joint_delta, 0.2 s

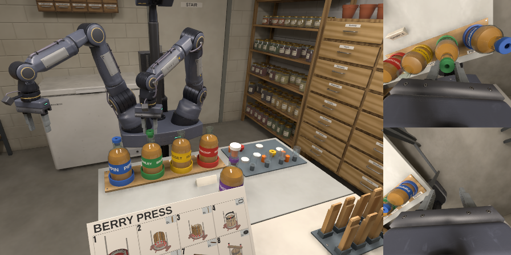R joints -18 9 -75 91 -3 70 -25, 280 -542 1031, 0 0 -100, -49 -87 0, 60. L joints -51 41 1 92 -14 63 36, 338 -117 980, 0 0 -100, -40 -91 0, 36. Torso joints 492. Base. Camera 1269 -270 1447, -84 32 -43, 34 94 2

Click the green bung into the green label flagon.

L503508498510498482501490 B500500500
